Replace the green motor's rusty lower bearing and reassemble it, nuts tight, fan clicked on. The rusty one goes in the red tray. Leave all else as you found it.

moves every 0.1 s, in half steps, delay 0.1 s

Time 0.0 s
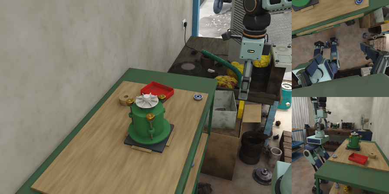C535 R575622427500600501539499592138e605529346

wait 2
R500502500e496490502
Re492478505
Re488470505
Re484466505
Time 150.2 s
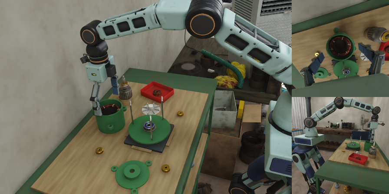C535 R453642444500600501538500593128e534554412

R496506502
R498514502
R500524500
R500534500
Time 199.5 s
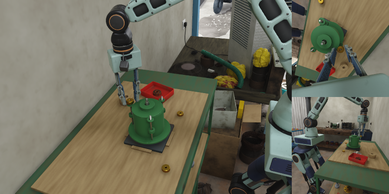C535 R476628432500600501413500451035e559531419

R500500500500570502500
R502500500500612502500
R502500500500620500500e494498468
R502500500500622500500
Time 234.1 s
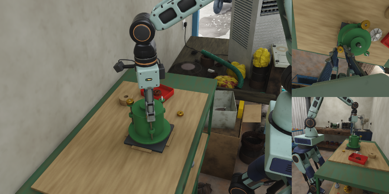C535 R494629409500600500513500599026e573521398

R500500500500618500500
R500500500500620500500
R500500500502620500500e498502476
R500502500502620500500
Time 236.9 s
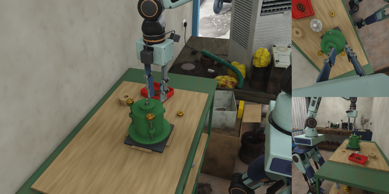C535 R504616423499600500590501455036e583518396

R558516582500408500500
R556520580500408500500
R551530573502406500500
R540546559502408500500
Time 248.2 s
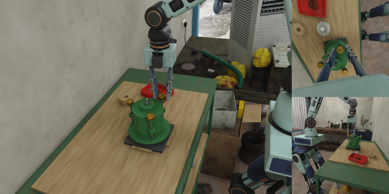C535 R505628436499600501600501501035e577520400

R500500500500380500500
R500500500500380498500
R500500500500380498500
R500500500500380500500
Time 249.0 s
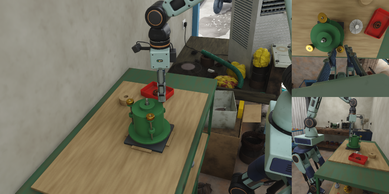C535 R505628435500600501476499597035e579519406

R500500500500380500500
R500500500500382500500
R500500500502382500500
R500500500500380500500
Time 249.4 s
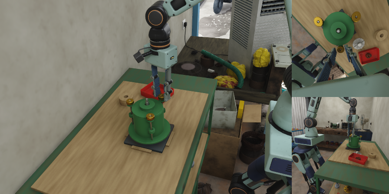C535 R505628436499600501409499542035e580519408

R500500500500380498500e500500502
R500500500500380498500
R500500498500380500500
R500500500500380500500
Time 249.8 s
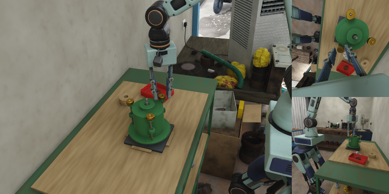C535 R505628435500600500406500466035e580519409

R500498502500396500478
R500500500500478500500
R500500500500570500500
R500500500500612500500
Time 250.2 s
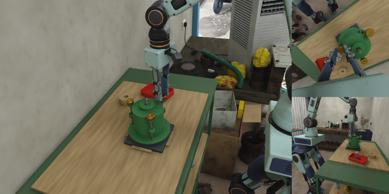C535 R505628435500600501426500432025e581519410

R500500502500618500500
R500500502500620502500
R502500502500620502500
R502500502500620500500
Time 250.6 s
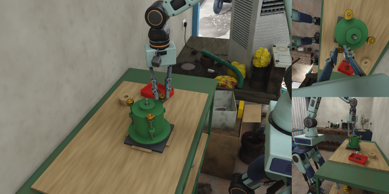C535 R505628435500600500401499514024e580519408

R502500502500620500500
R502500502500618500500
R504500502500620500500
R504500502500622500500e497500482
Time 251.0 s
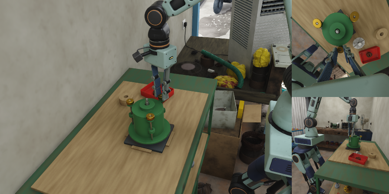C535 R505628436499600500459499591024e579519406

R504500500500622500500
R504500500500618500500
R504500500500620500500
R504500500500622500500
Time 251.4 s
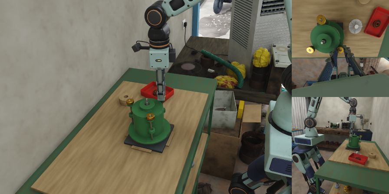C535 R505628436499600501547500588024e578519403

R504500498500618500500
R504500498500618500500
R504502498500620500500
R504502498500618500500
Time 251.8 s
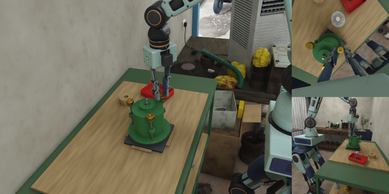C535 R505628436500600501598500519024e577520401

R502502498498620500500
R502502496498622500500e492502478
R502502496500618500500
R500502496500618500500
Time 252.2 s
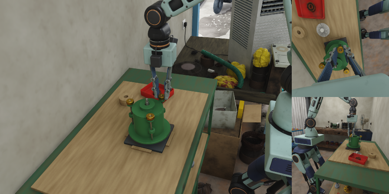C535 R505628436500600501582501443024e576520397

R500502498500620500500
R500502498500620500500
R500502498500610500500
R500502498500572500500
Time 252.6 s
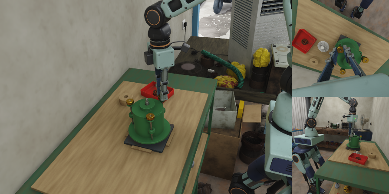C535 R505628436500600501498501400024e574521393

hold
hold
R500502500500500500500
R500502500500492500511
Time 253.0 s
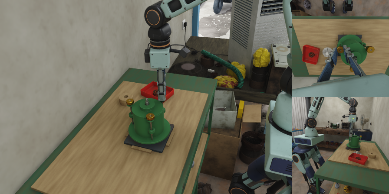C535 R505628436500600501487501401024e574521393

R500502500500450500500
R500500500500404500500
R500498502500384500500
R500500502500380500500
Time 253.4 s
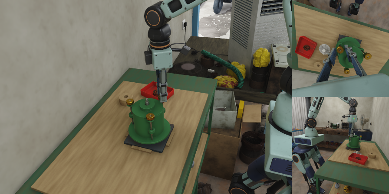C535 R505628436500600501534501406035e575520396

R500500500500380500500
R500500498500382500500
R500500500500380500500
R500500500500380500500
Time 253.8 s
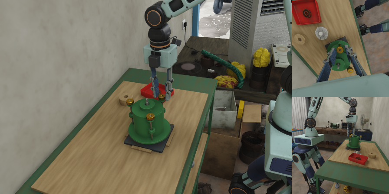C535 R505628436500600501598501480035e577520400

R500498500500382500500
R500498500500380500500
R500500500500380500500
R500500500500380500500
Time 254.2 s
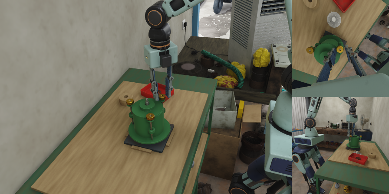C535 R505628436499600501584500554035e578519403

R500500500500380498500
R500500500500380498500
R498500500500380500500
R500500500500382500500
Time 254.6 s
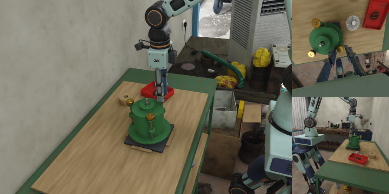C535 R505628436500600501509499600035e579519405

R500500500500382500500
R500500500500380500500
R500500500500380500500
R500500500500380500500e500500502
